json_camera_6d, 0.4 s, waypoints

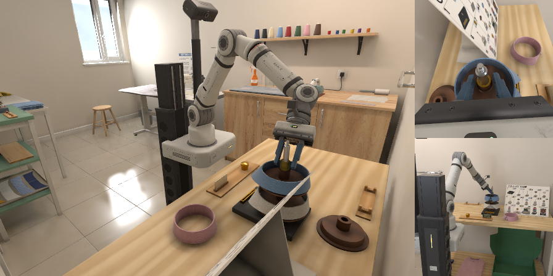R 224 71 650, -38 88 -28, -83 -19 52, 37. Base. Camera 500, -3 -93 -36
{"arm": {"position": [0.224, 0.071, 0.650], "rotation": [-0.408, -0.433, -0.804, -0.832, -0.186, 0.523], "gripper": 0.037}, "base": [0.000, 0.000, 0.000]}

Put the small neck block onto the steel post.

{"arm": {"position": [0.239, 0.045, 0.661], "rotation": [-0.420, -0.433, -0.798, -0.826, -0.182, 0.533], "gripper": 0.037}, "base": [0.000, 0.000, 0.000]}
